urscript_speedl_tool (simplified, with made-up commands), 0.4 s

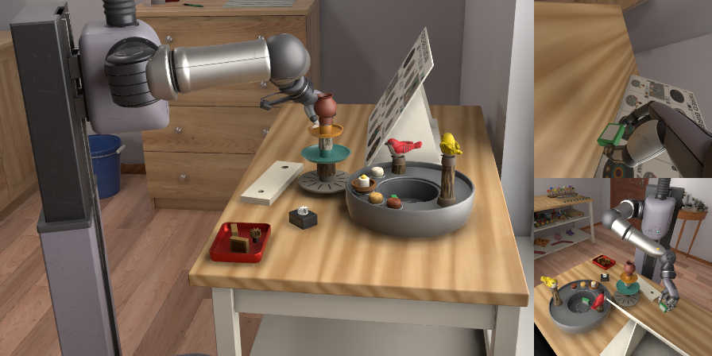R 122 592 1702, 40 89 -21, 47 0 88, 20, tips 13 17 104, 12 60 105, 5 38 53, -9 36 47. Base. Camera 672, -2 39 92, 100 5 0

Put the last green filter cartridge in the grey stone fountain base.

speedl(in_tool([-0.196, -0.099, -0.083, -0.13, -0.03, -0.23]), a=5)
rq_move(242)
set_thumb([0.000, 0.000, 0.000])
set_index([0.000, 0.000, 0.000])
set_middle([0.000, 0.000, 0.000])
set_ring([0.000, 0.000, 0.000])
set_base([0.000, 0.000, 0.000])
